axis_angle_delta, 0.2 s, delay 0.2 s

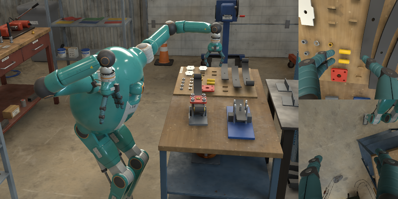R 269 -460 232, 0 0 -100, 0 100 0, 126, tips 0 -75 146, 12 74 147, -12 74 147. L 422 569 128, -2 0 -100, 95 31 -2, 66, tips 0 42 145, 12 -41 146, -12 -41 146. Base. Camera 996 -1586 886, -40 82 -41, 91 42 -4

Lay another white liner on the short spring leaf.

right position: 0.0 0.0 0.0; rotation: -0.90 0.44 0.02 0.1; index: 0.0 0.0 0.0
left position: -7.0 10.1 -1.8; rotation: 0.14 0.17 -0.98 1.3; gripper: 6.7; thumb: 0.0 0.0 0.0; index: 0.0 0.0 0.0; middle: 0.0 0.0 0.0
base: 0.0 0.0 0.0
